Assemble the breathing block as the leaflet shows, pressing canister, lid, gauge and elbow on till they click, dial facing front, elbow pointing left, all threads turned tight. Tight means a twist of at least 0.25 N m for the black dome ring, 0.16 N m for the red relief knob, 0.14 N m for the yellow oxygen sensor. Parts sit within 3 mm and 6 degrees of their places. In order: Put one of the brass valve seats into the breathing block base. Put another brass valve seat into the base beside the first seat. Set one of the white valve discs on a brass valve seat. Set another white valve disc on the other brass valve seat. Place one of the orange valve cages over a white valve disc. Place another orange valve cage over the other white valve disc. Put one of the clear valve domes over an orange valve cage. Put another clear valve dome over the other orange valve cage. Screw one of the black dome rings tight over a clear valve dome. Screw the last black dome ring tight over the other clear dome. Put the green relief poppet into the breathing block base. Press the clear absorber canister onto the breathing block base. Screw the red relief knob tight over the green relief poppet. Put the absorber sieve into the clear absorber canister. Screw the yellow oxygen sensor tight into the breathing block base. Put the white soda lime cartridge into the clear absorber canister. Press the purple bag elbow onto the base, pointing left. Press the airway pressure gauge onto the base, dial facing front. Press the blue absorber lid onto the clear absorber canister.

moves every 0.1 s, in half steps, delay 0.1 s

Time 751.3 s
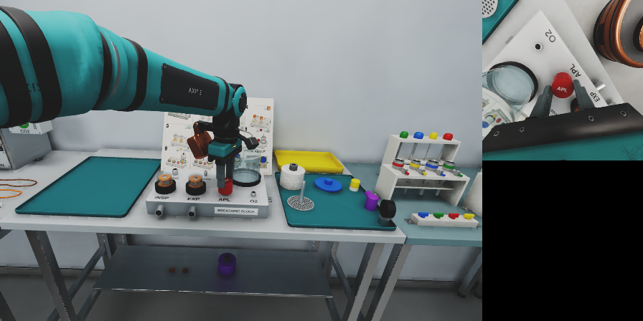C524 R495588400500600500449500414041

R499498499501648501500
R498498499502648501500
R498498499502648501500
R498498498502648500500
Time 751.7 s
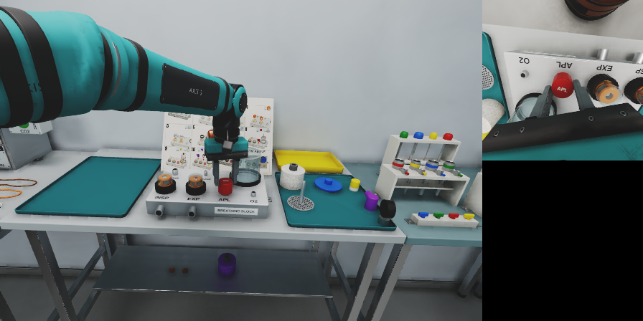C524 R495588400500600500402500478041

R498498498502648500500
R498498498502648500500
R497498499500648500500
R497498500500648500500
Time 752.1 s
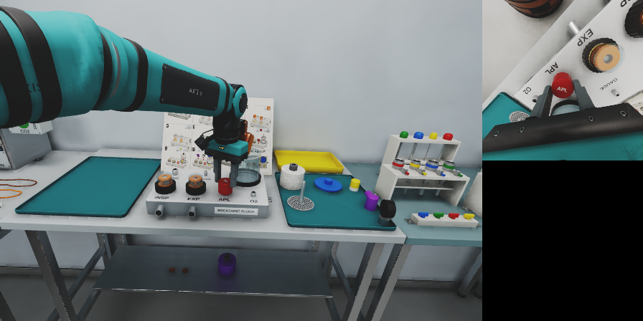C524 R495588400500600500418500557041

R497498497500648500500
R497498498500648500500
R498498499500648500500
R498498498500648500500
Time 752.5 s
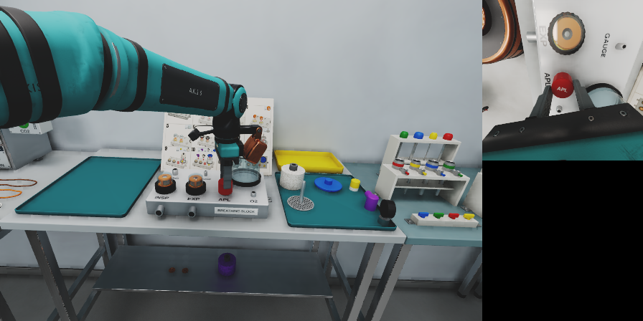C524 R495588400500600500486500599041

R498498498500648500500
R498498499500648500500
R497498499500648500500
R497498500500648500500
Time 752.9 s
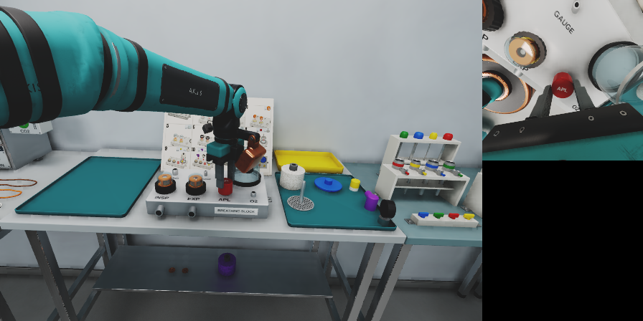C524 R495588400500600500564500577041

R498498499500648500500
R498498499502640501500
R498498499502602501500
R498498500502558500500
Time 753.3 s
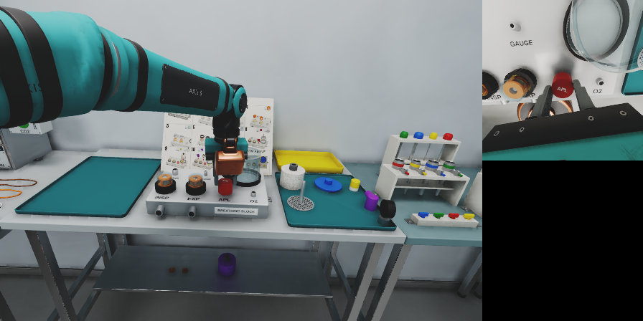C524 R495588400500600500600500506041

hold
hold
hold
hold
